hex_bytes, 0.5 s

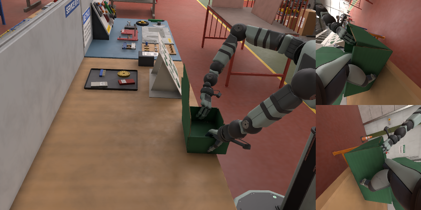R 257 719 1167, -39 91 -17, 9 -14 -99, 4, tips 13 26 104, 18 42 104, 4 43 104, -10 44 101. L 261 723 930, -40 91 -3, 8 1 -100, 4, tips 12 -28 103, 18 -44 104, 4 -45 103, -10 -47 101. Base. Camera 747, 3 49 87, 100 -7 0

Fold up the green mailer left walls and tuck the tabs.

80E7F58096DA7F0804FFF80C7F08148038078117FE8158097FF8057F68027FF7FD800800800FF0800800800800800800800800800800800800800800800
